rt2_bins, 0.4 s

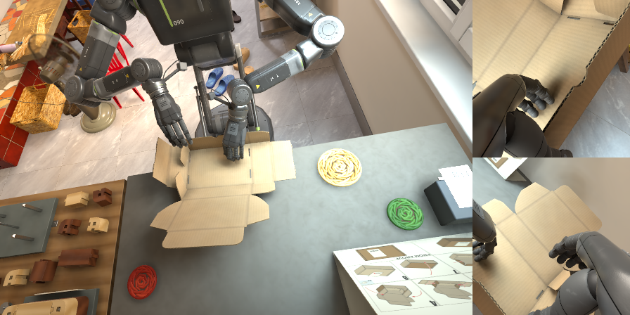R 439 -73 154, 25 8 -96, 92 30 26, 80, tips 16 -1 125, 21 94 126, 4 94 126, -13 95 122, -27 95 107. L 443 73 21, -8 4 -100, -87 48 9, 67, tips 15 -5 125, 21 -87 125, 4 -87 125, -13 -81 122, -28 -83 109. Base. Camera 920 167 802, -48 -11 -87, 10 98 -17

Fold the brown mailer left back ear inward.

0 126 129 123 127 133 130 48 127 129 128 128 126 128 128 126 128 128 127 128 128 125 129 128 128 128 128 128 128 80 128 128 128 128 128 128 128 128 128 128 128 128 128 128 128 128 128 128
